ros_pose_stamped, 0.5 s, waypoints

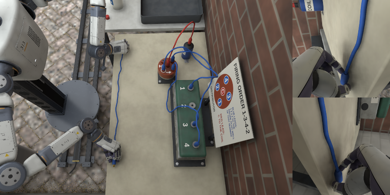R 475 -473 13, 4 -77 -64, 100 4 0, 12, tips 15 28 125, 15 66 126, 6 43 74, -10 40 66, -21 39 60. L 494 183 13, 6 76 -64, -100 8 0, 13, tips 15 -27 125, 15 -67 126, 6 -43 74, -10 -40 66, -21 -39 59. Base. Camera 666 -543 1031, -3 36 -93, 100 0 -3
right_pose: {position: {x: 0.4750, y: -0.4727, z: 0.0130}, orientation: {x: 0.627, y: 0.654, z: -0.292, w: 0.308}}
right_gripper: {position: 0.0123}
right_thumb: {thumb_x: 0.0150, thumb_y: 0.0275, thumb_z: 0.1249}
right_index: {index_x: 0.0152, index_y: 0.0664, index_z: 0.1258}
right_middle: {middle_x: 0.0065, middle_y: 0.0432, middle_z: 0.0744}
right_ring: {ring_x: -0.0100, ring_y: 0.0400, ring_z: 0.0660}
right_little: {little_x: -0.0211, little_y: 0.0389, little_z: 0.0598}
left_pose: {position: {x: 0.4942, y: 0.1833, z: 0.0134}, orientation: {x: -0.615, y: 0.667, z: 0.286, w: 0.310}}
left_gripper: {position: 0.0128}
left_thumb: {thumb_x: 0.0153, thumb_y: -0.0271, thumb_z: 0.1247}
left_index: {index_x: 0.0150, index_y: -0.0665, index_z: 0.1257}
left_middle: {middle_x: 0.0064, middle_y: -0.0432, middle_z: 0.0737}
left_ring: {ring_x: -0.0100, ring_y: -0.0399, ring_z: 0.0659}
left_little: {little_x: -0.0211, little_y: -0.0390, little_z: 0.0592}
base: {forward: 0.0000, left: 0.0000, turn_left: 0.000}

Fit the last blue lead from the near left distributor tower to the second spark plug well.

right_pose: {position: {x: 0.4749, y: -0.4728, z: 0.0138}, orientation: {x: 0.626, y: 0.654, z: -0.291, w: 0.309}}
right_gripper: {position: 0.0000}
right_thumb: {thumb_x: 0.0154, thumb_y: 0.0386, thumb_z: 0.1226}
right_index: {index_x: 0.0161, index_y: 0.0547, index_z: 0.1236}
right_middle: {middle_x: 0.0065, middle_y: 0.0432, middle_z: 0.0735}
right_ring: {ring_x: -0.0101, ring_y: 0.0401, ring_z: 0.0659}
right_little: {little_x: -0.0208, little_y: 0.0388, little_z: 0.0598}
left_pose: {position: {x: 0.4941, y: 0.1834, z: 0.0140}, orientation: {x: -0.614, y: 0.667, z: 0.285, w: 0.311}}
left_gripper: {position: 0.0000}
left_thumb: {thumb_x: 0.0153, thumb_y: -0.0368, thumb_z: 0.1239}
left_index: {index_x: 0.0164, index_y: -0.0555, index_z: 0.1249}
left_middle: {middle_x: 0.0063, middle_y: -0.0435, middle_z: 0.0733}
left_ring: {ring_x: -0.0104, ring_y: -0.0403, ring_z: 0.0655}
left_little: {little_x: -0.0209, little_y: -0.0386, little_z: 0.0596}
base: {forward: 0.0000, left: -0.0001, turn_left: 0.000}
